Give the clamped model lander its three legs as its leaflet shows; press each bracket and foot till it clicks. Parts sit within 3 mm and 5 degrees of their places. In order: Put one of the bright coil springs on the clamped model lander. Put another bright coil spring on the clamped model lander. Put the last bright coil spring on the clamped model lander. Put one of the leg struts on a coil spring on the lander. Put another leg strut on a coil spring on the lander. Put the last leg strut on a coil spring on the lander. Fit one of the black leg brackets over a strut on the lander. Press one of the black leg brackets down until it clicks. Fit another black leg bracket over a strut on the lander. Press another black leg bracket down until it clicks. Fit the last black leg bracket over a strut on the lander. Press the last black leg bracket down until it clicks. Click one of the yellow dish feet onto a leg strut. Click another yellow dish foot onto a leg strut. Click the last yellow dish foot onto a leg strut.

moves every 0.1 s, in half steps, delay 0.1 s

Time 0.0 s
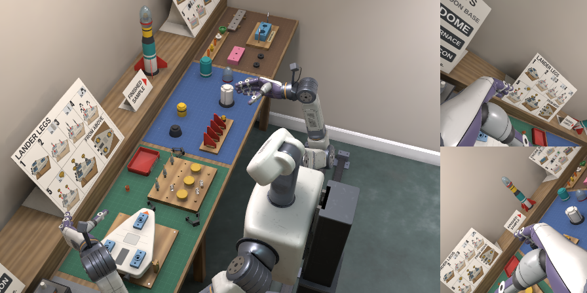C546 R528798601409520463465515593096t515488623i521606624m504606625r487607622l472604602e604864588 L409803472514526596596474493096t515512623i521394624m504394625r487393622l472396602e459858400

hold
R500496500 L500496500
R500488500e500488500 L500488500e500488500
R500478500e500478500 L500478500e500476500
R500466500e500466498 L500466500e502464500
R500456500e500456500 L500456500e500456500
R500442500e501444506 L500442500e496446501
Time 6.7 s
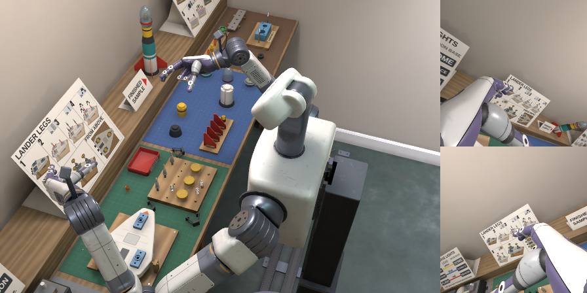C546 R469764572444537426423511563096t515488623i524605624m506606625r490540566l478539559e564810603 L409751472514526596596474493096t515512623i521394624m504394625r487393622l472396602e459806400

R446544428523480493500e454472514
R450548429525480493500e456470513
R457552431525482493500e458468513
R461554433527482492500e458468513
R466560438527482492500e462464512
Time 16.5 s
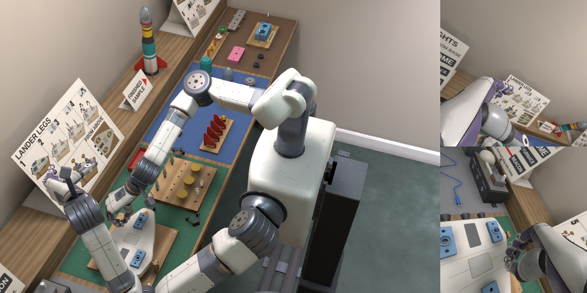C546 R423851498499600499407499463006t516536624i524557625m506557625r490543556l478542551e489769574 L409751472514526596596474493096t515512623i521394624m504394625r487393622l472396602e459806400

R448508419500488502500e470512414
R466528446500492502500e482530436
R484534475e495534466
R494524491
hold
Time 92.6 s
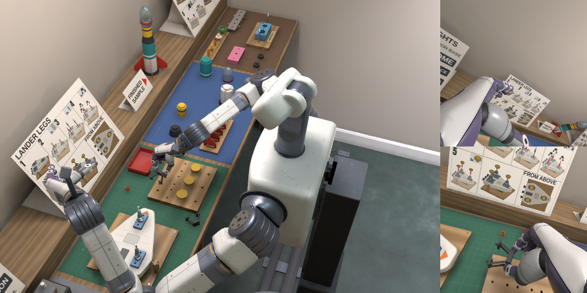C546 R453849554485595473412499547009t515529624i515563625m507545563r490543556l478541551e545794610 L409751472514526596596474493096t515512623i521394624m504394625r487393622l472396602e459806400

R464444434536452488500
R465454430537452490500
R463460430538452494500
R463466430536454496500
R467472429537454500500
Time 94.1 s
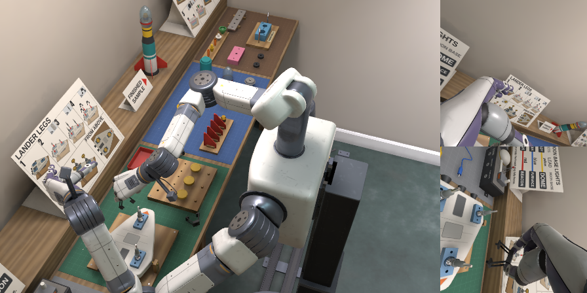C546 R428827508465582544422500437009t515529624i515563625m507545563r490543556l478541551e493774579 L409751472514526596596474493096t515512623i521394624m504394625r487393622l472396602e459806400

R463504420523452530500e476500454
R460516417521452530500
R463538420516456529500
R467560433514460528500
R481574459508470521500
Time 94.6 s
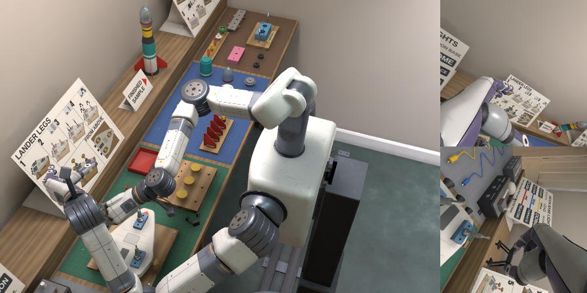C546 R417828488431562538451500413009t515529624i515563625m507545563r490543556l478541551e487775567 L409751472514526596596474493096t515512623i521394624m504394625r487393622l472396602e459806400

R492572483505482513500e508550488
R502550500501492506500e507532496
R502522502e504514499
hold
hold
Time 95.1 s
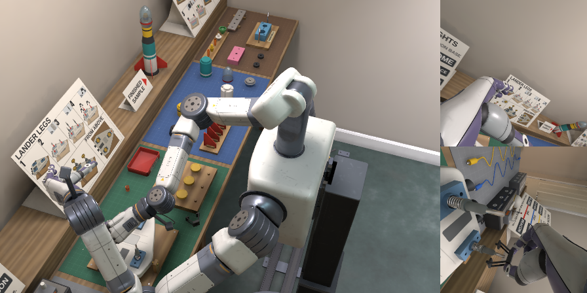C546 R415841483420552530465500406009t515529624i515563625m507545563r490543556l478541551e488785563 L409751472514526596596474493096t515512623i521394624m504394625r487393622l472396602e459806400

hold
R498504502
R498508502
R498510502
R500512500498498500500
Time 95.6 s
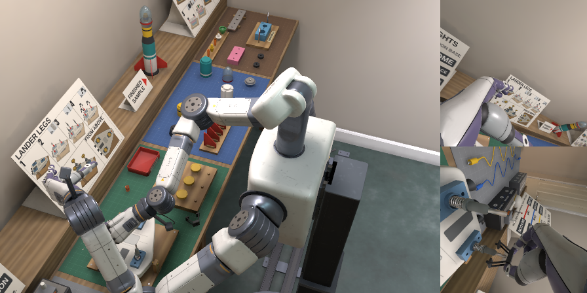C546 R414842483420553530465500406009t515529624i515563625m507545563r490543556l478541551e488785563 L409751472514526596596474493096t515512623i521394624m504394625r487393622l472396602e459806400

R500518498
R500524500
R500526500
R500526500
R500524500
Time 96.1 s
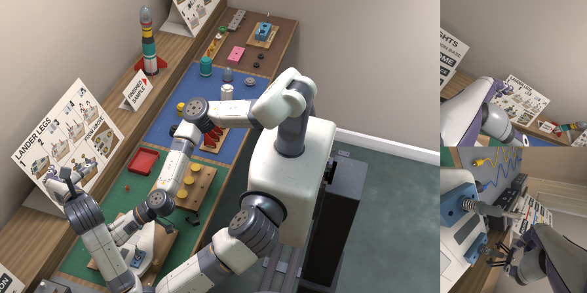C546 R414847483420553529465499406009t515529624i515563625m507545563r490543556l478541551e489789563 L409751472514526596596474493096t515512623i521394624m504394625r487393622l472396602e459806400

R500522500
R500518500
R500514500
hold
hold
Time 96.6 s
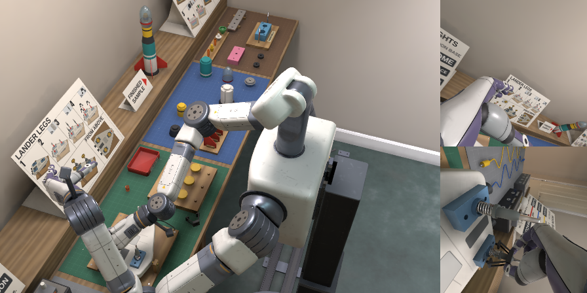C546 R414851483420553529465499406009t515529624i515563625m507545563r490543556l478541551e490792562 L409751472514526596596474493096t515512623i521394624m504394625r487393622l472396602e459806400

hold
R502504498502502500500
hold
R502506498502502498500
R500506500
R500508500
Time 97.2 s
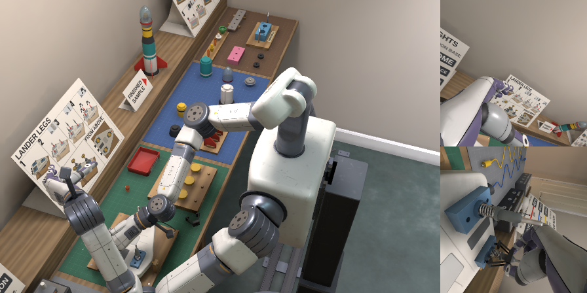C546 R415852483421553530464500407009t515529624i515563625m507545563r490543556l478541551e490793561 L409751472514526596596474493096t515512623i521394624m504394625r487393622l472396602e459806400

R500508500
R502508500
R500506500
R500504500
R500502500
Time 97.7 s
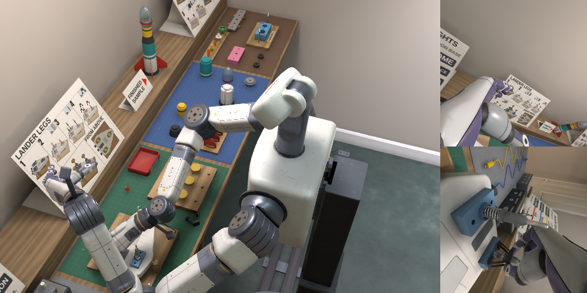C546 R415853483421553530464500407009t515530624i515563625m507545563r490543556l478541551e491794561 L409751472514526596596474493096t515512623i521394624m504394625r487393622l472396602e459806400

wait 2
Rt502512497i502489497
Rt501500500i500499500
Rt500498500i500502500
Rt500496500i500504500
hold
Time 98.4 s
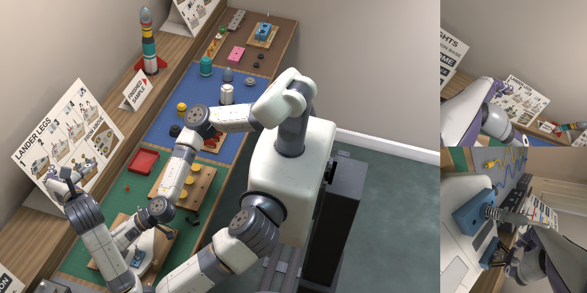C546 R415854483421553530464500407012t514528624i515565626m507545563r490543556l478541551e491794561 L409751472514526596596474493096t515512623i521394624m504394625r487393622l472396602e459806400

hold
Rm500499505r500499502l501498502
Rm500499506r500498506l501498505
R500492502497500503500i500501500m499501507r500498504l501498505
R500482502487500505500m499500503r500499507e508504517
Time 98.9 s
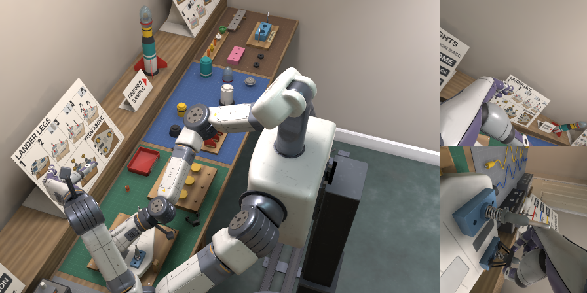C546 R415854483421553530464500407016t514525624i515568625m507544567r490542558l479540553e491794561 L409751472514526596596474493096t515512623i521394624m504394625r487393622l472396602e459806400

R500480502485500505500m500500502r500499505l500500502
R500486502489500504500m500500502r500499505l500500502
Rm500500502r500500502
R500500500m500500502r500500501l500500502
Rm500500502
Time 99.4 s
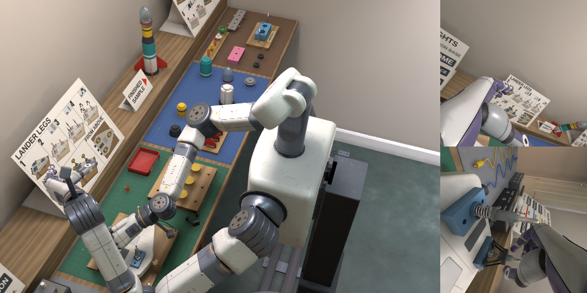C546 R415851483419553526464492407017t514525624i515569626m506544571r490540566l479539558e492795564 L409751472514526596596474493096t515512623i521394624m504394625r487393622l472396602e459806400

Rm500500502l500500502
Rm500500502
Rt501505500i500495500
hold
Ri500494500
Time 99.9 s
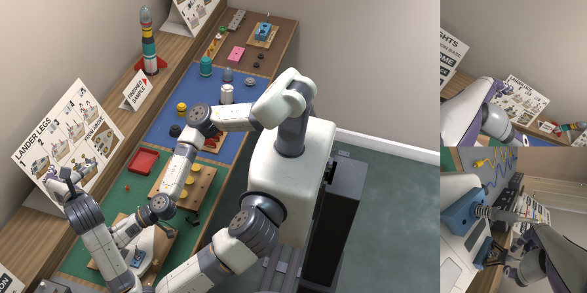C546 R415851483419553526464492407013t515527624i515567626m506544574r490540566l478539560e492795564 L409751472514526596596474493096t515512623i521394624m504394625r487393622l472396602e459806400

Rt500504500i500494500
Rt500504500i501494500
Ri501494500
Rt500504500i501494500
Rt500504500i500494500
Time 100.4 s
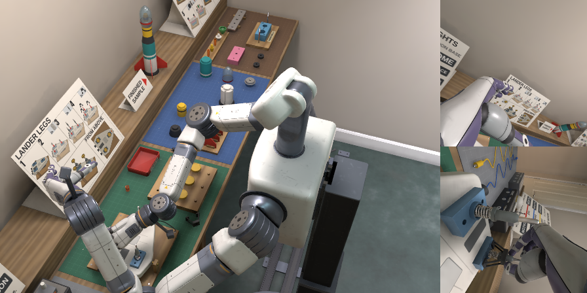C546 R415851483419553526464492407004t515532624i516559626m506544574r490540566l478539560e492795564 L409751472514526596596474493096t515512623i521394624m504394625r487393622l472396602e459806400

Rt500505500i500499499
Rt501503499i501495498
Rt501508497i502491496m500500498r500500498l501500498
Rt501511496i502486495m500500497r500500497
R500504500m500500497l501501497
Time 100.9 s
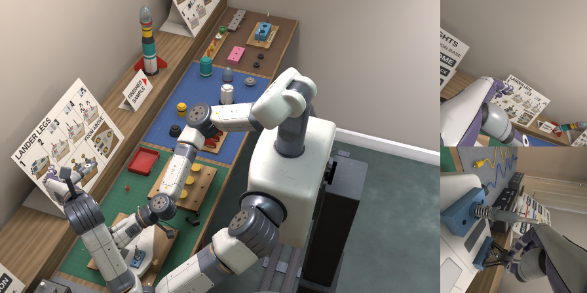C546 R415851483419553526464492407001t515534624i516556625m506544573r490540565l479539559e492795564 L409751472514526596596474493096t515512623i521394624m504394625r487393622l472396602e459806400

R498510500i502488496m500500497r500500497l501500497
R498516500m500500497r500500497
R497522503t503511496m500500497l500500498
R495528503m500500497r500500497l500500498
R493534504
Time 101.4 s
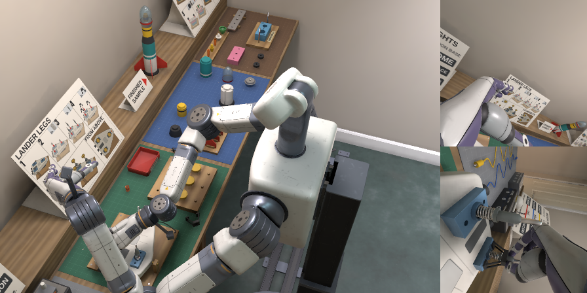C546 R415851482418552526465491407001t513534624i516556625m507544568r490540561l479539555e493797563 L410751472514526596596474493096t515512623i521394624m504394625r487393622l472396602e459806400

R493538506t503510497m500500497r500501497l500501498
R493540506
hold
R491540508m500501497r499501498l500501498
R493534508
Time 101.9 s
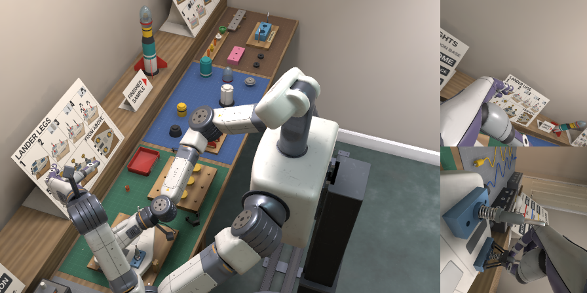C546 R414852482417550526465490407001t512534624i516555625m507544565r491541558l479540553e493798562 L411750472513526596597475493096t515512623i521394624m504394625r487393622l472396602e459806400

R497522507
R499510504
R501500504r500502499l500501500
R502492502e491478504
R502486502e491478504
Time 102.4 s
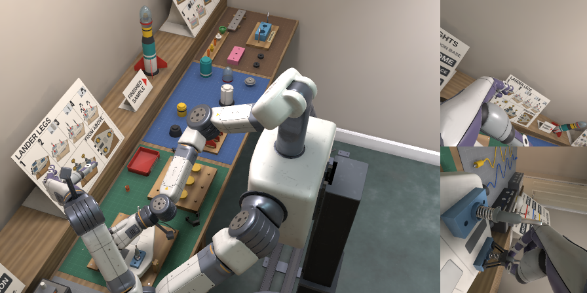C546 R415851482419552526465491407001t513534624i516556625m507545563r490543556l478542551e493797563 L409751472514526596596474493096t515512623i521394624m504394625r487393622l472396602e459806400

R500486502e494484501
Rt501507498i501492497
Rt500508498i501490497
Rt499509497i501489496
Rt499511497i501487495
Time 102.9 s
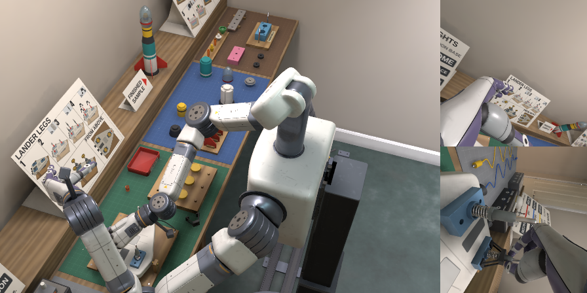C546 R415850483419553526464492407002t515534624i517556626m507545563r490543556l478542551e492795564 L409751472514526596596474493096t515512623i521394624m504394625r487393622l472396602e459806400

Rt499508498i501490497
Rt500503499i501497499
Rt500499500i500502500
Rt500497500i500503500
R502498500t500495500i500505500
Rt500487500i499517499m500499505r500498504l501498503
Rt500490500i499514499m500499504l500499503
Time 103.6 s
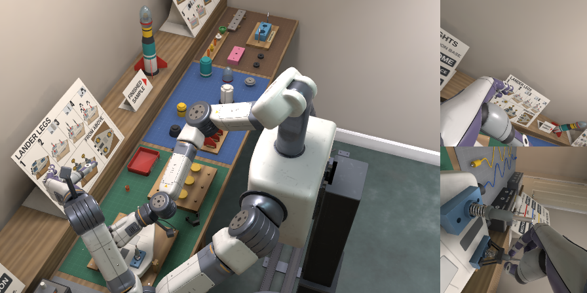C546 R415849483419553526464492407006t515531624i516559626m507545563r490543556l478542551e492794564 L409751472514526596596474493096t515512623i521394624m504394625r487393622l472396602e459806400

Rm500499508r500498507l500499504
Ri500502500m500499507r500500504l500499502
Rm500500506r500500503l501498504
R504496499r500500502l501499504
R522472497i499499500m500500502r500500502
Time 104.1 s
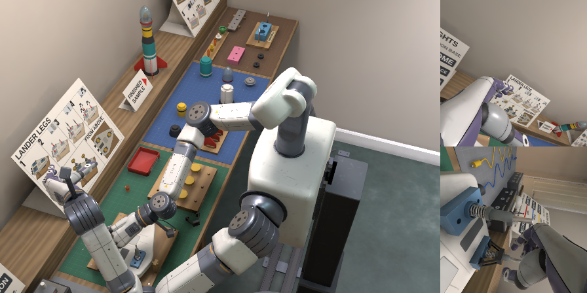C546 R415849483419553526464492407022t515521624i516573625m507543572r490541562l478540556e492794564 L409751472514526596596474493096t515512623i521394624m504394625r487393622l472396602e459806400

R541448501r500500502
R552448534l500500501
R551466577r500499501e530468584
R545482607r500499501
R543490616
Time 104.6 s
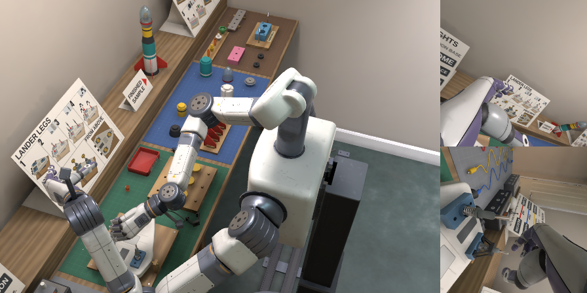C546 R423841488419553526465492407021t515521624i515572625m507543574r490541565l479539559e494790573 L409751471514526596596474493096t515512623i521394624m504394625r487393622l472396602e459806400

R543496616
R545498613500502498500e577478594
R545498613498512492500e572474579
R542496610495526487500e562472562
R539496604492538481500e551474548
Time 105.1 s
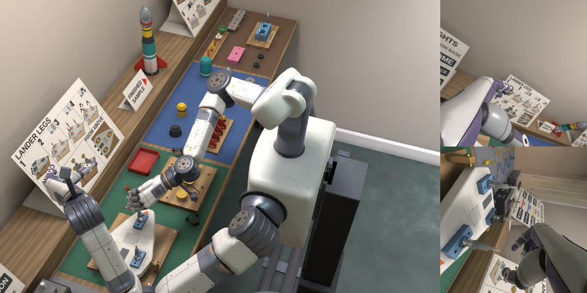C546 R434839515421554528462492408021t515521624i515572625m507543574r490540566l478539560e511784596 L409751472514526596596474493096t515512623i521394624m504394625r487393622l472396602e459806400

R536496601489548478500
R534498593486552474500
R531496587482552475500
R528496582481552477500e531484522
R525496580479552480500e531486520
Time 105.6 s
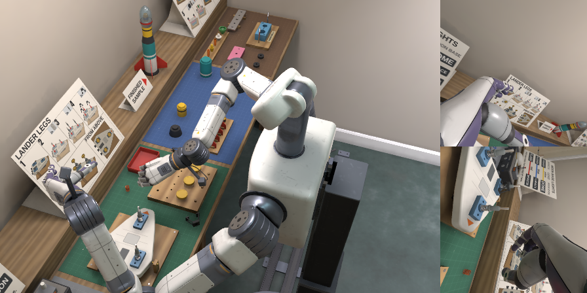C546 R444839539445570546431493428021t515521624i515572625m507543574r490540566l478539560e522780605 L409751472514526596596474493096t515512623i521394624m504394625r487393622l472396602e459806400

R524498575478552482500e528486518
R524500573476552485500
R524500573477550487500
R524500573475550489500
R526502572473552489500
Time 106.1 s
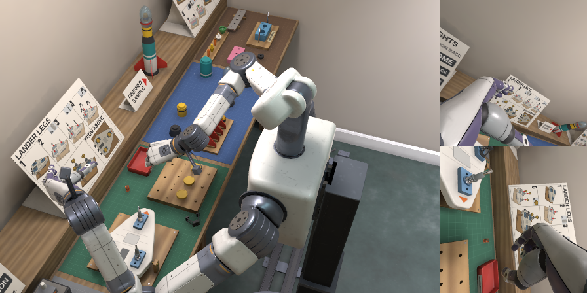C546 R451839557476585548407494464021t515521624i515572625m507543574r490540566l478539560e530777610 L409751472514526596596474493096t515512623i521394624m504394625r487393622l472396602e459806400

R526504572472552492500
R523506571472550496500e545492517
R524508573473550498500e546488517
R526510572473550500500
R526512574472552502500
